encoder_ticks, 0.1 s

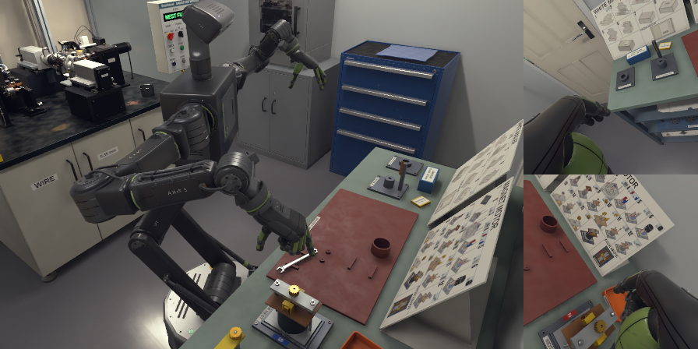R joints 97 110 -82 115 92 -69 5, 332 -497 215, -2 2 -100, 100 2 -2, 68, tips 17 -9 124, 15 104 124, 6 44 74, -10 40 66, -21 39 60. L joints 68 80 -25 137 89 -101 52, 332 302 306, 0 0 -100, -100 0 0, 96, tips 15 12 123, 21 -106 124, 4 -106 125, -13 -107 122, -28 -104 102. Torso joints 439. Base. Camera 376 -1083 775, -13 84 -53, 99 15 -1
3153,3303,1116,3359,3098,1265,2104,68,17,-9,124,15,104,124,6,44,74,-10,40,66,-21,39,60,2827,2956,1764,3604,3062,897,2635,96,15,12,123,21,-106,124,4,-106,125,-13,-107,122,-28,-104,102,439,0,0,2048

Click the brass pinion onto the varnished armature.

3157,3304,1142,3373,3107,1237,2118,71,15,-12,123,15,105,124,6,43,73,-10,41,66,-21,39,60,2827,2956,1764,3605,3062,897,2635,96,15,12,123,21,-106,124,4,-106,125,-13,-107,122,-28,-104,102,439,0,0,2048
